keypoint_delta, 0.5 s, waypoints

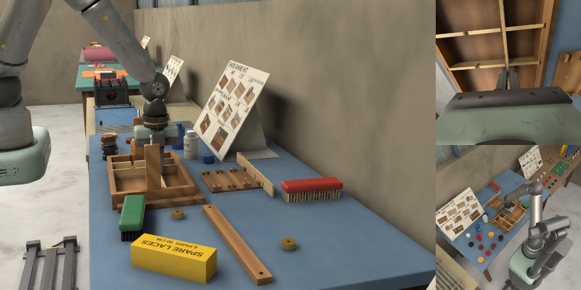R -161 405 1142, -1 100 -1, 96 1 26, 4. Base. Camera 441, 0 28 96, 100 0 0

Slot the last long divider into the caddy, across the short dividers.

R500498500488500497512501503 B500500500
